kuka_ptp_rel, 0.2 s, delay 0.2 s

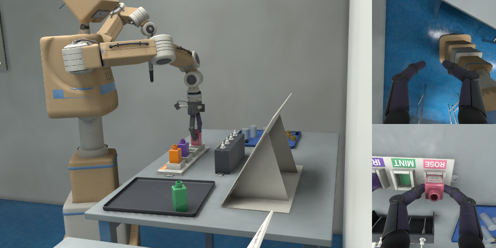R joints 95 -5 -114 63 -70 15 94, 437 -74 920, 0 0 -100, 41 91 0, 31, tips 0 -24 146, 0 24 146. L joints 153 52 -127 136 -76 36 -104, 269 334 1122, 0 0 -100, 0 -100 0, 34, tips 0 26 146, 0 -25 147. Torso joints 558. Base. Camera 284 -1819 1357, 6 97 -21, 100 -8 -5

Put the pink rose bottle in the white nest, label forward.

R: GRIP(48.8)
R: SET_thumb({thumb_x 0.0, thumb_y -4.0, thumb_z 0.1})
R: SET_index({index_x 0.0, index_y 4.8, index_z 0.1})
L: GRIP(34.6)
